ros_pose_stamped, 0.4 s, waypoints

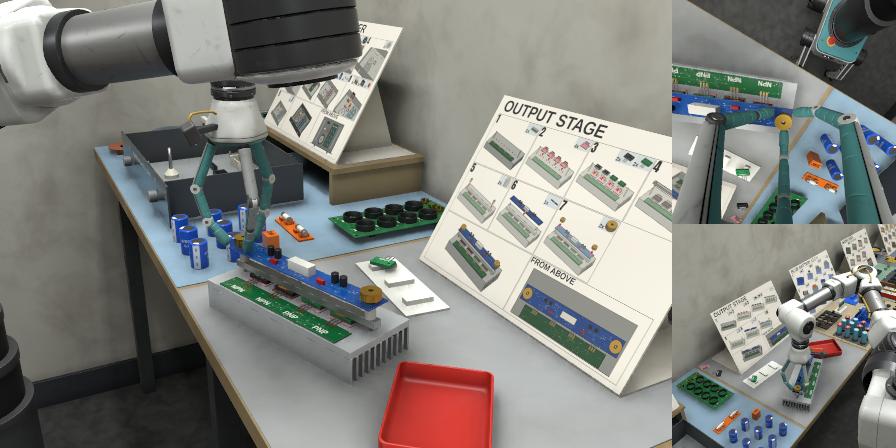R 360 -208 877, 0 0 -100, 21 98 0, 34, tips 0 -24 200, 20 12 199, -20 12 199. Base. Camera -59 -1003 1246, 55 75 -36, 80 -59 0
pose: {position: {x: 0.3597, y: -0.2080, z: 0.8773}, orientation: {x: 0.106, y: 0.994, z: 0.000, w: 0.001}}
gripper: {position: 0.0344}
thumb: {thumb_x: 0.0000, thumb_y: -0.0241, thumb_z: 0.1999}
index: {index_x: 0.0203, index_y: 0.0116, index_z: 0.1995}
middle: {middle_x: -0.0203, middle_y: 0.0116, middle_z: 0.1995}
base: {forward: 0.0000, left: 0.0000, turn_left: 0.000}

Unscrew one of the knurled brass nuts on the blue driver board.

pose: {position: {x: 0.3599, y: -0.2079, z: 0.8778}, orientation: {x: 0.106, y: 0.994, z: 0.000, w: 0.001}}
gripper: {position: 0.0241}
thumb: {thumb_x: 0.0000, thumb_y: -0.0170, thumb_z: 0.1999}
index: {index_x: 0.0163, index_y: 0.0096, index_z: 0.1995}
middle: {middle_x: -0.0163, middle_y: 0.0096, middle_z: 0.1995}
base: {forward: 0.0000, left: -0.0001, turn_left: 0.000}
